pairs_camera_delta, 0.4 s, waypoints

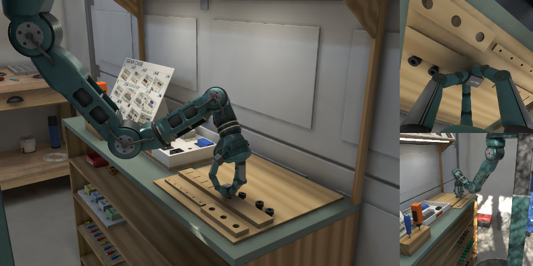R 86 153 1090, 1 95 32, -56 -26 79, 15, tips 0 -4 150, 18 11 151, -19 11 151. Base. Camera 1389, -1 -95 -32

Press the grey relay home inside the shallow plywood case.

position x=+0 y=-44 z=-15 rotation rx=+0.0 ry=+0.0 rz=-0.1 grip=-15 thumb thumb_x=+0 thumb_y=+8 thumb_z=-5 index index_x=-17 index_y=-10 index_z=-9 middle middle_x=+17 middle_y=-10 middle_z=-9 | base forward=+0 left=+0 turn_left=+0.0
